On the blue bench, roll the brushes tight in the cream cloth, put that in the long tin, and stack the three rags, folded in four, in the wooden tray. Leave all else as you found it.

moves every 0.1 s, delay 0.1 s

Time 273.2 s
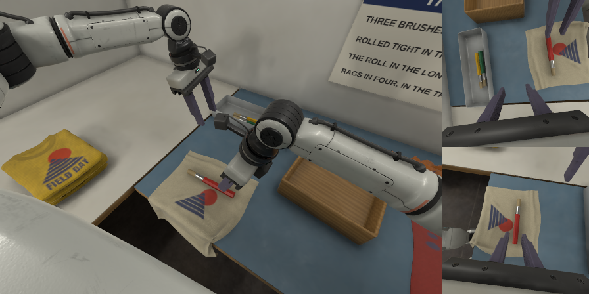C548 R504616321472594520557500582033e584563266 L490601372522598504448515416057e414533325 E525548

R518490483499510500500 L492501507498491504500
R520490480499511500500 L490500509498491504500
R522491478499511500500e522495487 L489500509497490505500e509494503
R524491477500512500500 L489501510497488506503
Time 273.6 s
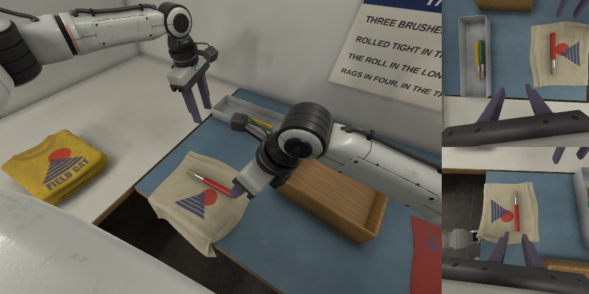C548 R512611313476594523569500573036e593563261 L486602376516599503459510409057e417532326 E525548

R526491475500514499500 L488501511498487506500
R527492474500515500500 L486502511498487506500
R528492473500516501503 L485501512498486507500
R528493473500515500500 L487501512498486507500
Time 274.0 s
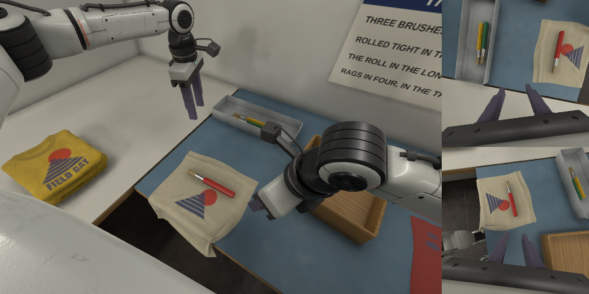C548 R524607302481594528582500557036e603561253 L480602380507600501477503403060e422531327 E525548

R517496483500509500500 L493501507499492504500
R505499495499503500500 L497501502
hold
hold
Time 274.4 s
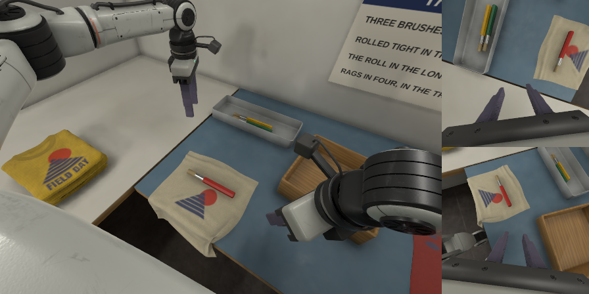C548 R531605295485594531590500544039e609561247 L477603384500600500489500401060e426531328 E525548

hold
hold
hold
B500500499
B500500492
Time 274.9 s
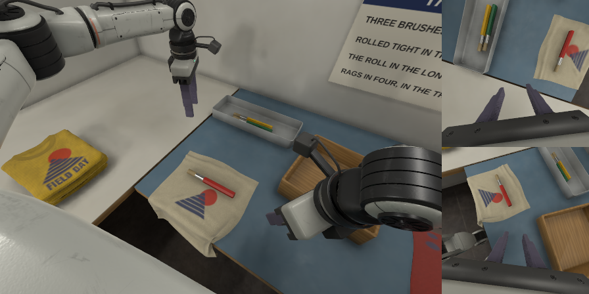C548 R531605295485594531590500544039e609561247 L477603384500600500489500401060e426531328 E525548

B500500479
L502500500 B500500464
R501500499 B500500451
B500500442
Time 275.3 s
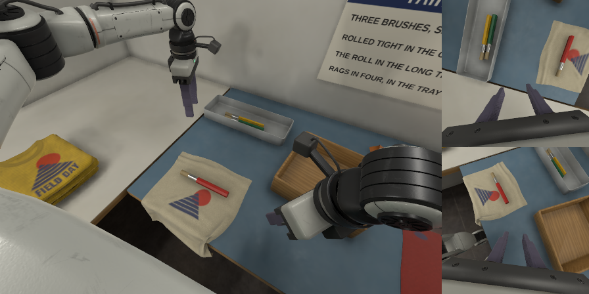C548 R531605295485594531590500544039e609561247 L477603384501600500489500401060e426531328 E525548

R501500500 L501500500 B500500435
B500500431
B500500430
B500500434
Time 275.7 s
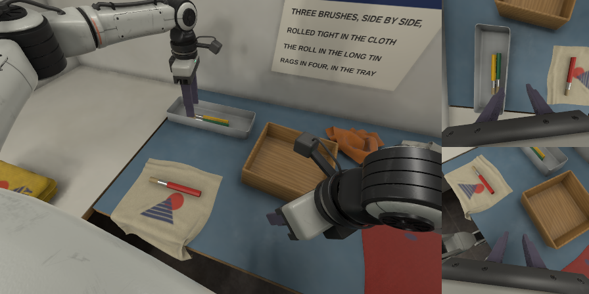C548 R531605295485594531590500544039e609561247 L477603384500600500489500401060e427531328 E525548

B500500441
B500500450
B500500462
L499499500 B500500476
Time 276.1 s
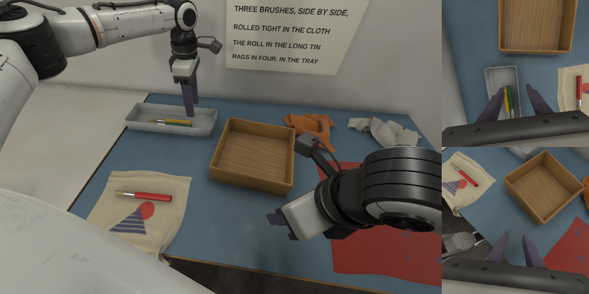C548 R531605295485594531590500544039e609561245 L477603384500600500489500401060e428531329 E525548

R499500500 L498500500
L497500500
hold
hold
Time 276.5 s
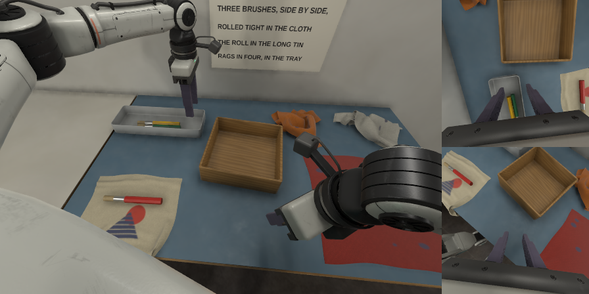C548 R531605295485594531590500544039e609561247 L476603384500600500489500401060e426531328 E525548

R500500500
hold
hold
hold
L490504504
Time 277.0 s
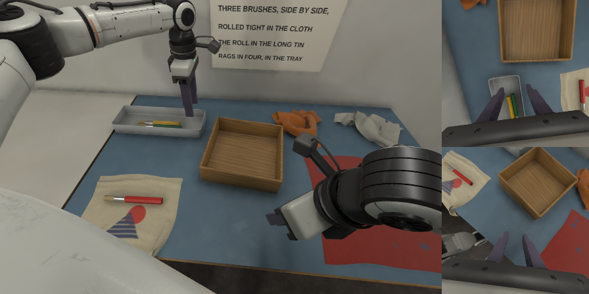C548 R531605295485594531590500544039e609561247 L476603384500600500489500401060e426531328 E525548

L481509508
L477511509
L477511509
L478510509
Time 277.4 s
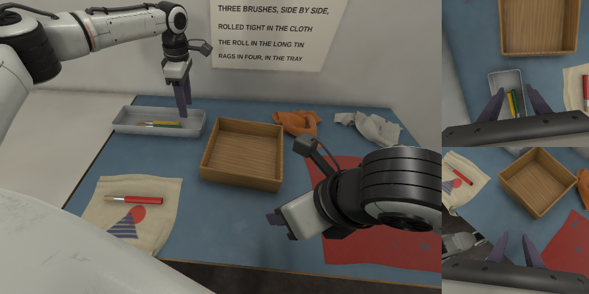C548 R531605295485594531590500544039e609561247 L469606387500600500489500401060e422533327 E525548

L478510509
L477510509
L477511509
L478511509
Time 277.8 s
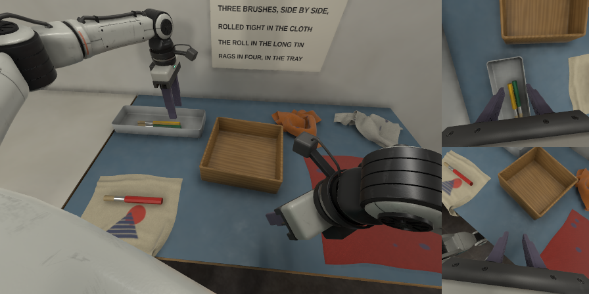C548 R531605295485594531590500544039e609561247 L460610391500600500489500401060e420535327 E525548

L478510509
L478510509e499503500
L479509508e499503500
L487506505e500503500
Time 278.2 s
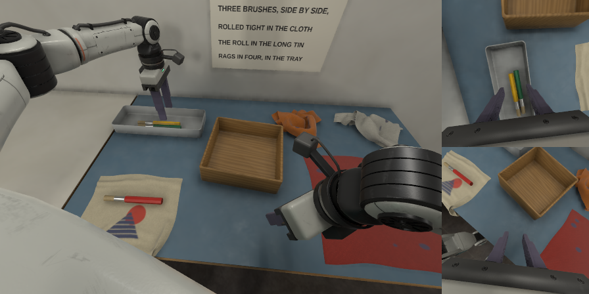C548 R531606295485594531590500544039e609561247 L450615395500600500489500401060e419538327 E525548

hold
hold
hold
L498505499500499501497
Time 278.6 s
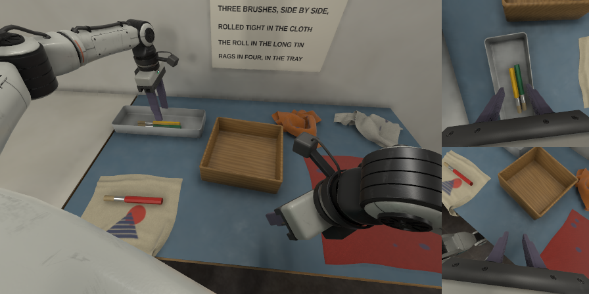C548 R531605295485594531590500544039e609561247 L446617396500600500489500401060e419539327 E525548

L496509499500499500496
L496511499500499500500
L496510498500499500500
L497510498500499500500
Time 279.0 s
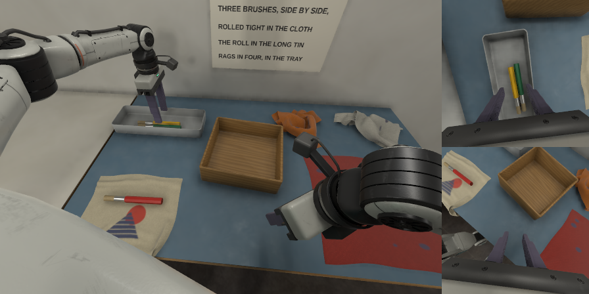C548 R531605295485594531590500544039e609561247 L445620396500600500490500400060e419540326 E525548

L497509499500499500496
L498509500
L498509499
L499509499
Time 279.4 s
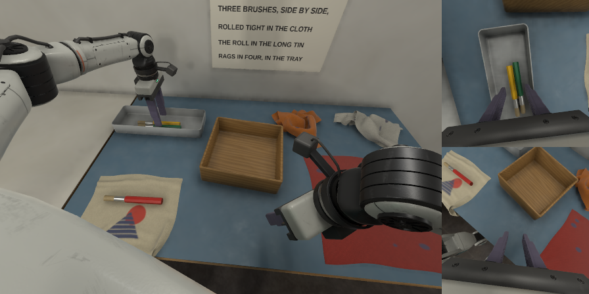C548 R531605295485594531590500544039e609561247 L444624395500600500492500400052e418542326 E525548

L499509500
L500509500
L500508500
L500507500
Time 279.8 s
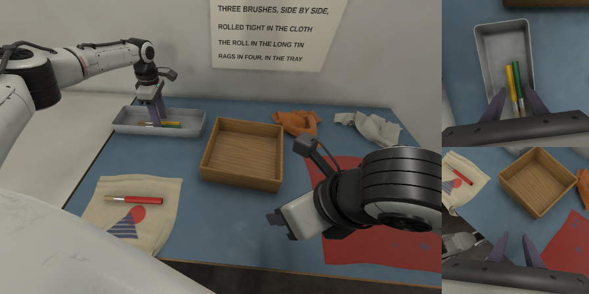C548 R531605295485594531590500544039e609561247 L443629395500600500492500400052e419544326 E525548

L500507500500500500497
L500508500500500500497
L500507500
L500504500
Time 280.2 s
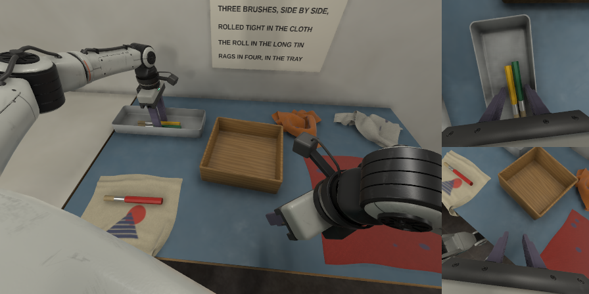C548 R531605295485594531590500544039e609561247 L443632395500600500492500400050e420546326 E525548

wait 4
L500502500500500500497
hold
hold
hold
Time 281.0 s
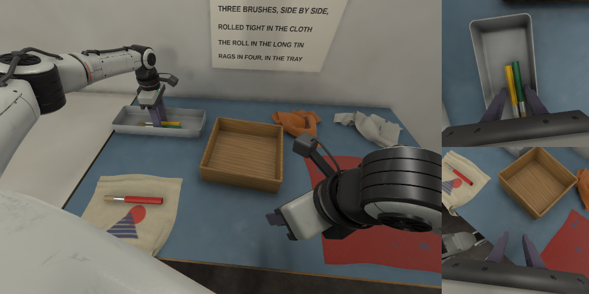C548 R531605295485594531590500544039e609561247 L443632395500600500492500400049e419546326 E525548

L500502500500500500497
hold
L500502500500500500497
hold
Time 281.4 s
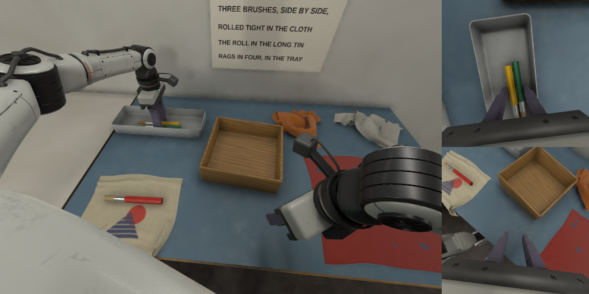C548 R531605295485594531590500544039e609561247 L443632395500600500492500400040e419546326 E525548

L500502500500500500497
hold
L500502500500500500497
hold
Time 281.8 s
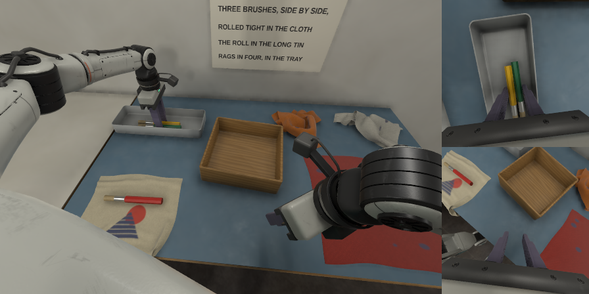C548 R531605295485594531590500544039e609561247 L444632395500600500492500400035e419546326 E525548

L500502500500500500497
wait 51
L499499500
L499495500
L500492501
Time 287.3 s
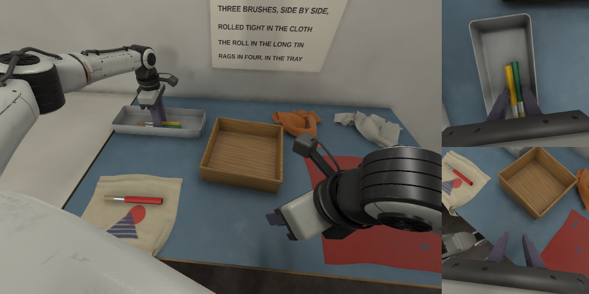C548 R531605295485594531590500544039e609561247 L443632395500600500492500400034e419546326 E525548

L501490500
L501490500e498491499
L500490500
L500489498
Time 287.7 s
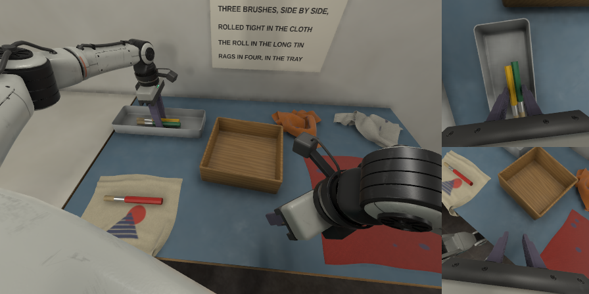C548 R531606295485594531590500544039e609561247 L444628395500600500492500400034e418544326 E525548

L499488496
L499487495
L500487494
L500489492
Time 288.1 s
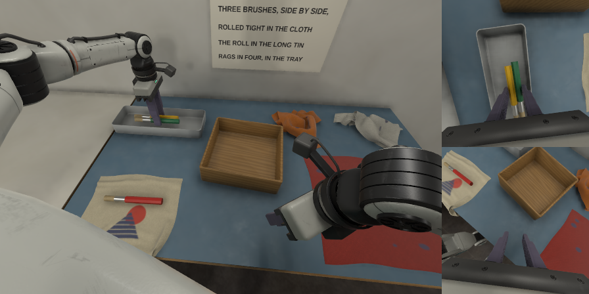C548 R531606295485594531590500544039e609561247 L443622393500600500492500400034e415541325 E525548

L500493490
L500497488
L500499486
L499500482
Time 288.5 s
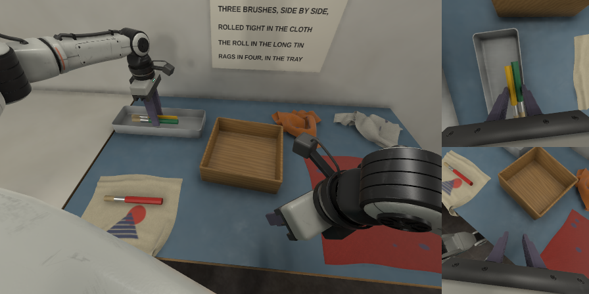C548 R531606295485594531590500544039e609561247 L443620387500600500492500400034e408539322 E525548

L499500479
L499500476
L499500474
L499500474
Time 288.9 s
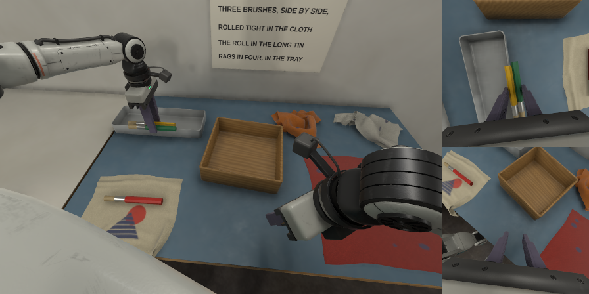C548 R531606295485594531590500544039e609561247 L443620378500600500492500400034e402538319 E525548

L498499474
Re501500500 L499500472e483496487
L499501470
L498501468
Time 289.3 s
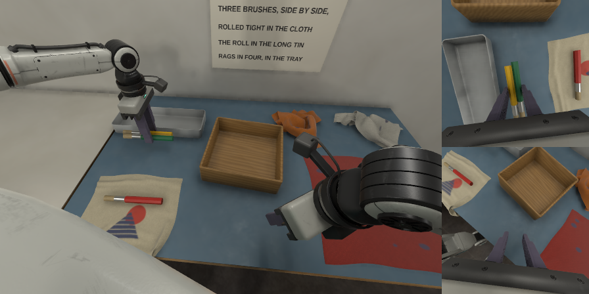C548 R531605295485594531590500544039e609561247 L442620366500600501492501400034e393537313 E525548

L498501466499499500500
L499502463
L499503462
L498503462
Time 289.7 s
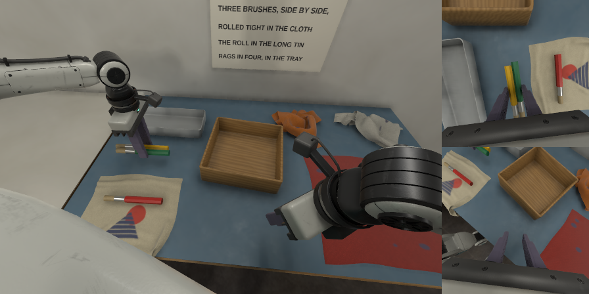C548 R531605295485594531590500544039e609561247 L441620351500600500493500400034e385538305 E525548

L498503462
L498503463
L498504464
L499504465
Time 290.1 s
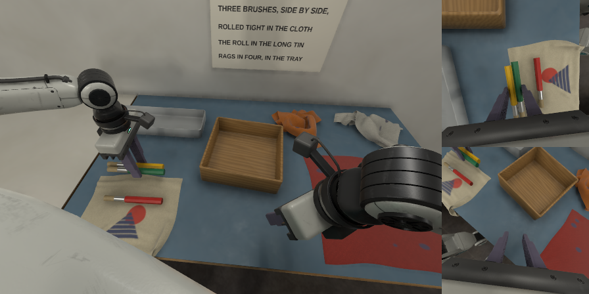C548 R531605295485594531590500544039e609561247 L440622334500600501493501400034e378539296 E525548

L499504468
L499504471
L499504474
L499504477
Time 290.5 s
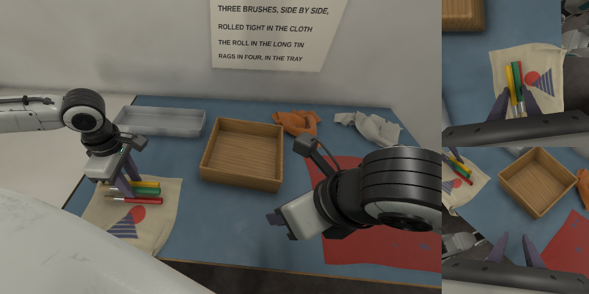C548 R531605295485594531590500544039e609561247 L440623320500600500493500400034e374539289 E525548

L499505480
L499505482
L499505483
L499505485
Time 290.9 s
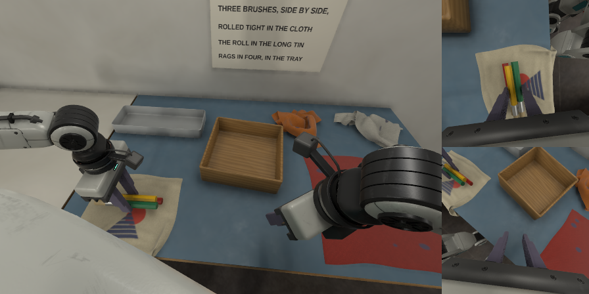C548 R531605295485594531590500544039e609561247 L439626311500600500492500400034e372539285 E525548

L499505487
L500503492
L500501498
hold
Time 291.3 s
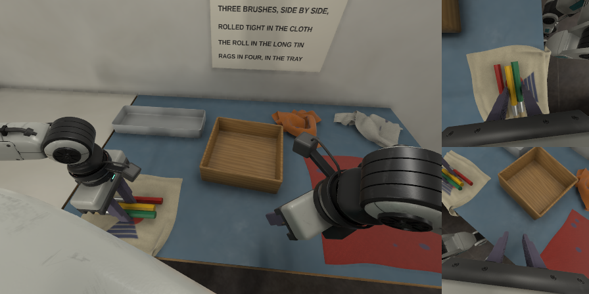C548 R531605295485594531590500544039e609561247 L439627307500600500493500400034e371539283 E525548

hold
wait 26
L500502500
L499505500
L499506500
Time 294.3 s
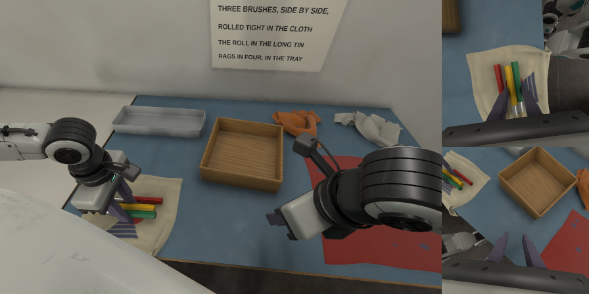C548 R531605295485594531590500544039e609561247 L439628307500600500492500400034e371539283 E525548

L500505500
L500505500
L499505500
L499505500
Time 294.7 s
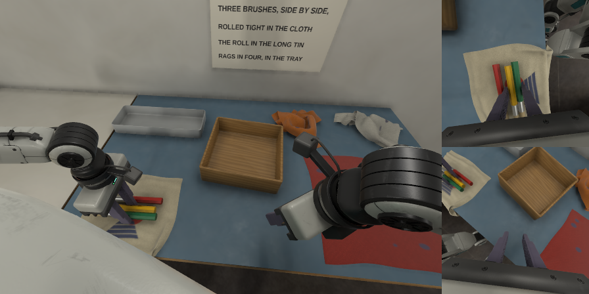C548 R531605295485594531590500544039e609561247 L439631307500600500493500400034e371539284 E525548

L500505500
L500503500
hold
hold
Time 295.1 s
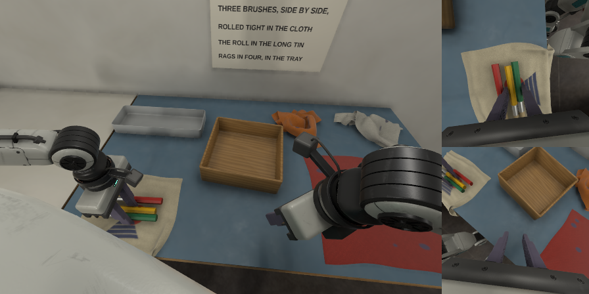C548 R531605295485594531590500544039e609561247 L438632307500600500493500400034e372539284 E525548

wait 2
L500500500500499500505
hold
L500500500500500500500
hold
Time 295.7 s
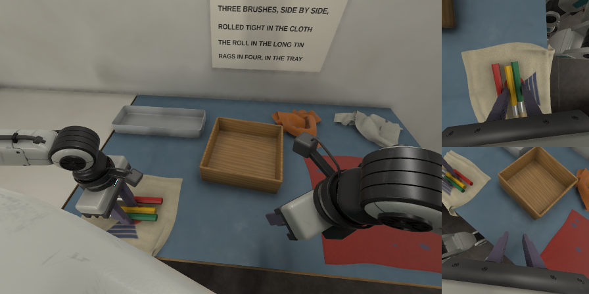C548 R531605295485594531590500544039e609561247 L438632307500600500493500400034e372539284 E525548

hold
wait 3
L500494499
L500488499e498501493
L500486500e498502492
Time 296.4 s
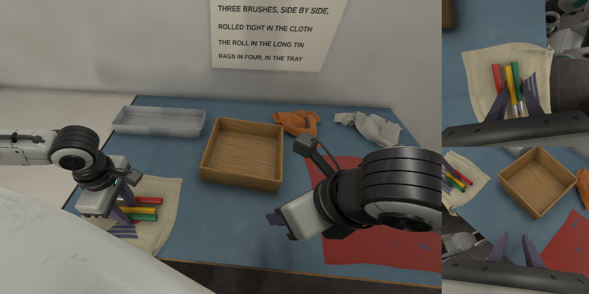C548 R531605295485594531590500544039e609561247 L438631307500600500493500400039e371539284 E525548

L500487500e498501494
L500488499e499501495
L500489500
L500491501
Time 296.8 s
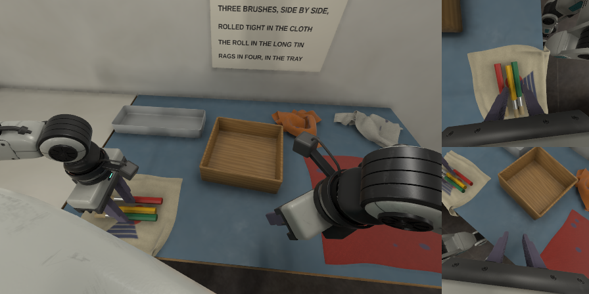C548 R531605295485594531590500544039e609561247 L438625307500600500493500400039e370540281 E525548

R500500500500501500500 L501492502500499500500
R501500501499502500500 L502492502500498500500
R501500501499502500500 L502492503500498500500
R501500502498503501500 L503493504500497500500
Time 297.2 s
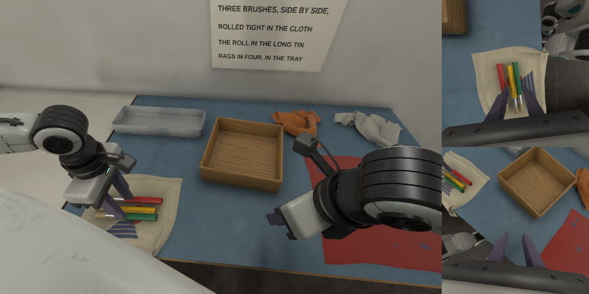C548 R531605295486594530591500542039e608561247 L439621307500600500495500400039e370540281 E525548

R501500502498504501500 L504493506500495500500
R502499503498505501500 L505493507500494500500
R502499503498506501500 L506493507500494500500
R503500503497506500500 L506493508500494500500
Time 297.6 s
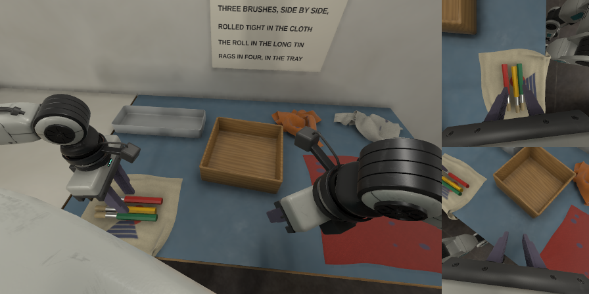C548 R532605296486595528593503537039e608561248 L440618309500600500501500400039e371539283 E525548

R503500503497507500500 L507493509500493500500
R503499504497508501500 L507494510500491500500
R503499505496508501500 L508494511500491500500
R504500505496509501500 L509494512500490500500
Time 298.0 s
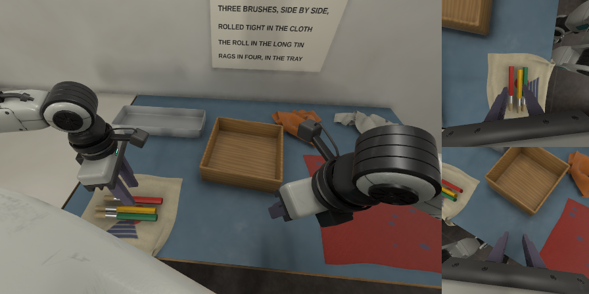C548 R533605297488596525596505526039e607561249 L444615313500600500513500401039e373539288 E525548

R504500505496510501500 L510495513500489500500
R504500505495510501500 L510495514500489500500
R504499505495511500500 L511495514500488500500
R505499506495512500500 L511496515500487500500
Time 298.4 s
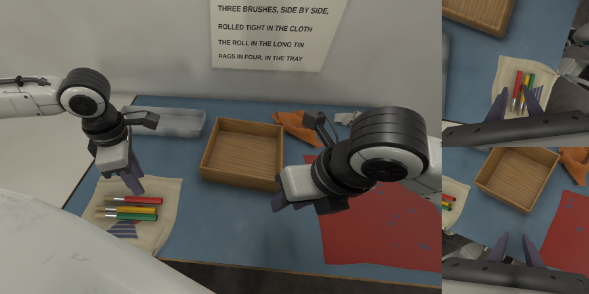C548 R535605299490597520599508512039e605561251 L448612319500600500529500404039e377538295 E525548

R505499506495512500500 L512496516500487500500
R505500506495513500500 L513496517500486500500
R505500507495513500500e496491507 L513496518501485500500
R506499507495514499500e499484507 L513497519501485500500
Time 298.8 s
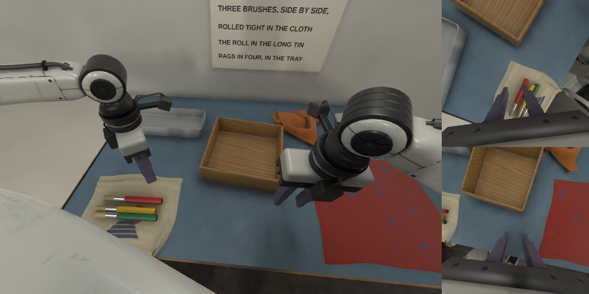C548 R537605302493599514599508492039e603560254 L453610326500600499548500412039e383537302 E525548

R506499507495514499500e497487507 L514498520500485500500
R506499508495515499500e496488507 L515498520500484500500
R507499508495516499500e495486508 L515498520500483500500
R507499508494516498500e494489508 L515499521501482499500
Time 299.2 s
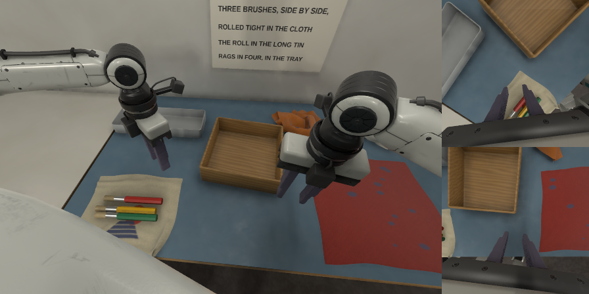C548 R540604306497600506594505466039e601553258 L461609336499600499570500429039e392535311 E525548

R506499508495515498500e492494508 L515500520501483499500
R503500504497509499500e496497504 L509500513500490500500
R501500501 Le504497503
L500499500
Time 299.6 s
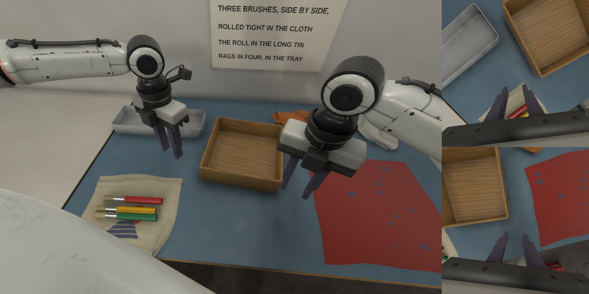C548 R542604308500600500587500450039e599550260 L465609343500600499583500444039e396535315 E525548

hold
hold
hold
B500500504
